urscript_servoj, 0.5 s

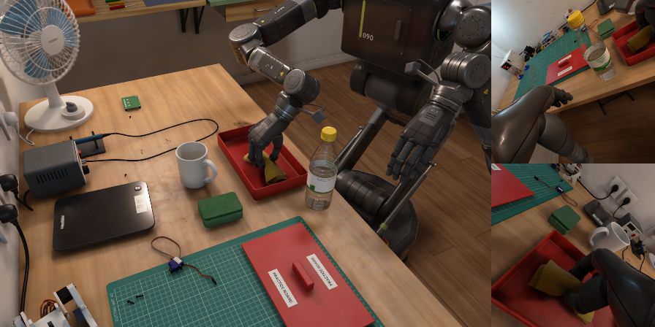R joints 75 16 -83 95 31 -92 89, 534 -7 27, 2 0 -100, 98 -21 2, 11, tips 15 30 125, 23 55 125, 6 57 126, -10 41 64, -21 39 58. L joints 20 38 5 144 40 -112 30, 373 284 125, 0 0 -100, -100 0 0, 96, tips 15 12 123, 21 -106 124, 4 -106 125, -13 -107 122, -28 -104 102. Torso joints 210. Base. Camera 1092 549 677, -51 -58 -64, -75 66 0
servoj([1.3121, 0.2707, -1.4571, 1.6619, 0.5408, -1.6050, 1.5546]) # right
rq_move(226) # right
set_thumb([0.015, 0.030, 0.125]) # right
set_index([0.023, 0.055, 0.125]) # right
set_middle([0.006, 0.057, 0.126]) # right
set_ring([-0.010, 0.041, 0.064]) # right
set_little([-0.021, 0.039, 0.058]) # right
servoj([0.3505, 0.6673, 0.0925, 2.5110, 0.7031, -1.9511, 0.5149]) # left
rq_move(0) # left
set_thumb([0.015, 0.012, 0.123]) # left
set_index([0.021, -0.106, 0.124]) # left
set_middle([0.004, -0.106, 0.125]) # left
set_ring([-0.013, -0.107, 0.122]) # left
set_little([-0.028, -0.104, 0.102]) # left
set_torso([0.210])
set_base([0.000, 0.000, 0.0000])

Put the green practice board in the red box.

servoj([1.3246, 0.2707, -1.4445, 1.6706, 0.5539, -1.6211, 1.5473]) # right
rq_move(69) # right
set_thumb([0.015, 0.004, 0.124]) # right
set_index([0.024, 0.090, 0.125]) # right
set_middle([0.006, 0.088, 0.125]) # right
set_ring([-0.010, 0.041, 0.066]) # right
set_little([-0.021, 0.039, 0.059]) # right
set_base([0.000, 0.000, 0.0001])
